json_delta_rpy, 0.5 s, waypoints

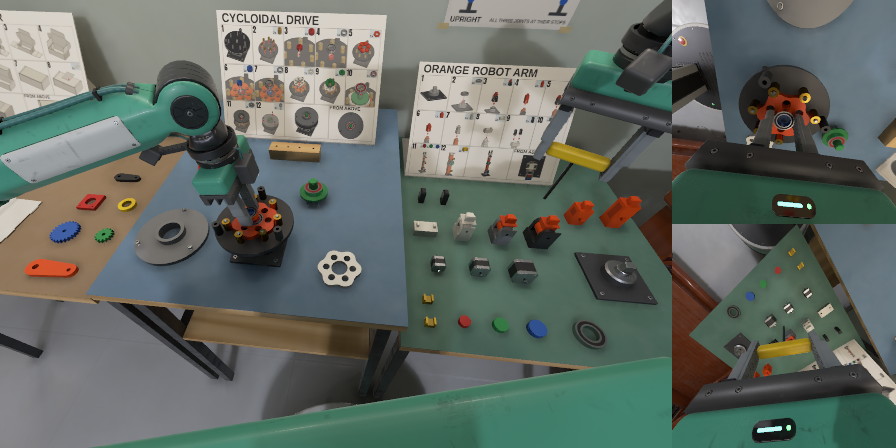R 408 -376 237, 1 0 -100, 67 74 1, 71. L 503 95 101, -3 -13 -99, 97 -24 0, 29. Base. Camera 130 -11 492, 63 -9 -77, -14 -99 0

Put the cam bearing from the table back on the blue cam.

{"right": {"position": {"x": -0.2, "y": -0.1, "z": -0.1}, "grip": 0.56}, "left": {"position": {"x": -0.3, "y": -2.2, "z": -0.7}, "rotation": {"roll": 7.4, "pitch": -1.9, "yaw": -0.1}, "grip": 0.00}}
